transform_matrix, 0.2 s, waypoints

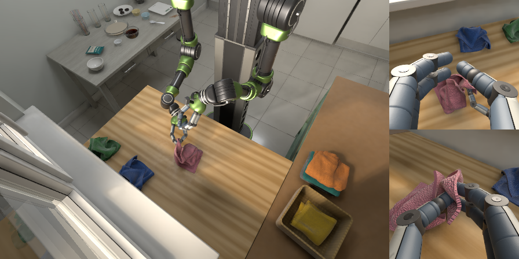R 491 -4 904, 82 49 -30, 56 -80 22, 0, tips 0 -7 146, 12 4 147, -12 5 147. L 496 58 1125, 75 -23 -62, -34 -94 -6, 6, tips 0 12 146, 12 -11 147, -12 -11 147. Base. Camera 820 407 1833, -40 -35 -85, -57 82 -7
right matrix: 0.132 0.564 0.815 0.491 0.354 -0.795 0.493 -0.004 0.926 0.223 -0.305 0.904; gripper: 0.000; thumb: 0.000 -0.007 0.146; index: 0.012 0.004 0.147; middle: -0.012 0.005 0.147
left matrix: 0.572 -0.339 0.747 0.496 -0.260 -0.938 -0.227 0.058 0.778 -0.064 -0.625 1.125; gripper: 0.006; thumb: 0.000 0.012 0.146; index: 0.012 -0.011 0.147; middle: -0.012 -0.011 0.147
base: 0.000 0.000 0.000

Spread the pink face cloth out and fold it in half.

right thumb: 0.000 0.018 0.132; index: 0.012 -0.015 0.137; middle: -0.012 -0.015 0.137
left matrix: 0.659 -0.267 0.703 0.497 -0.189 -0.964 -0.189 0.060 0.728 -0.008 -0.686 1.109; gripper: 0.011; thumb: 0.000 0.015 0.146; index: 0.012 -0.014 0.147; middle: -0.012 -0.013 0.147
